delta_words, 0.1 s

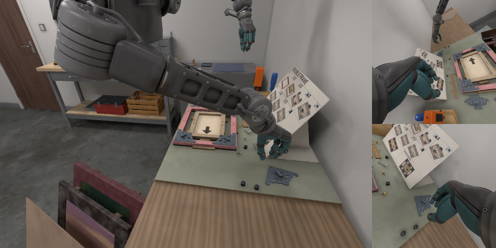R 237 405 467, 0 100 0, 94 0 34, 25, tips 15 27 125, 24 67 125, 6 67 125, -10 40 66. L 288 195 1055, 1 100 0, -14 0 99, 25, tips 15 -27 124, 23 -66 126, 6 -67 126, -10 -40 66. Base. Camera 1392, -2 52 86, 100 5 0

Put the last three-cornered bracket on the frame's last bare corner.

R right 38 down 36 away 15 cw 2t500500499i500500500m500500500r500500500 L right 0 tipaway 0 open 1t500500501i500499500m500500500r500500500 B500500500
